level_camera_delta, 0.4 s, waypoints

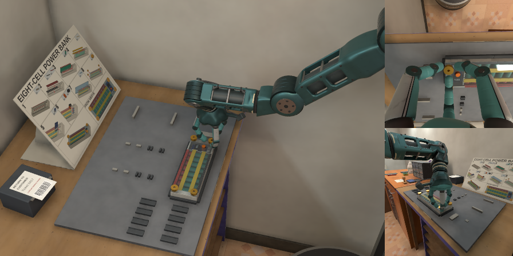R 59 1208 1233, -1 100 -1, -72 -1 -69, 27, tips 0 -22 152, 19 11 153, -19 11 152. Base. Camera 1267, 0 68 73, 100 0 0

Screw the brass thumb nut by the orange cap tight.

R501500500501388500501t500499500i500499500m500500500 B500500500
